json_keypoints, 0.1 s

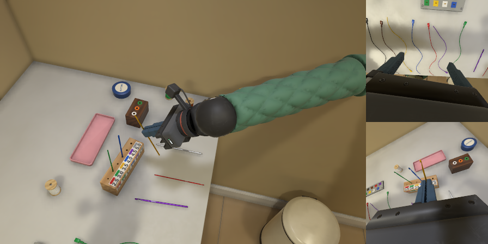R 736 -455 158, 76 6 -64, 0 -100 -10, 2. L 680 -41 184, 0 0 -100, 0 -100 0, 110. Camera 539 -90 753, 17 -58 -80, -93 -37 7
{"right": {"points": [644.3, -462.6, 234.5, 736.0, -444.0, 158.6, 736.0, -466.0, 156.4]}, "left": {"points": [680.2, -40.8, 303.5, 680.0, -105.5, 183.4, 679.9, 24.5, 183.7]}}

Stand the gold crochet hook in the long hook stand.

{"right": {"points": [648.8, -436.4, 222.9, 751.3, -414.3, 163.5, 752.6, -434.6, 161.8]}, "left": {"points": [680.2, -40.8, 303.6, 679.9, -105.5, 183.5, 679.9, 24.5, 183.8]}}
